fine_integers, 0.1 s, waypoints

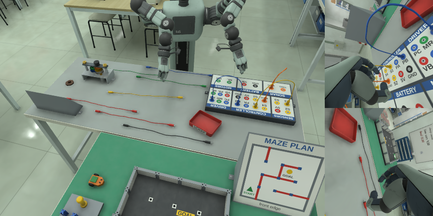R 605 -131 184, 4 -28 -96, 99 12 1, 15, tips 14 20 90, 14 59 92, 5 37 62, -9 34 55. L 555 289 185, -4 31 -95, -99 -14 -1, 14, tips 15 -21 90, 15 -59 91, 6 -37 63, -9 -34 55. Base. Camera 1516 -62 925, -68 -6 -73, -3 100 -5
60543,-13107,18419,19368,21767,-2669,1489,1426,2027,9026,1410,5877,9172,529,3676,6187,-851,3384,5503,55494,28858,18456,-21980,18992,3504,1416,1476,-2102,9013,1460,-5867,9136,551,-3690,6266,-859,-3379,5512,0,0,0

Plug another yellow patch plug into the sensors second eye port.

60615,-14874,18476,18701,21628,-3209,1498,1443,2052,9026,1461,5929,9153,531,3636,6120,-852,3400,5437,54815,28702,18529,-21804,18997,3840,1450,1501,-2104,9001,1488,-5826,9087,552,-3691,6277,-859,-3395,5411,19,-20,-4
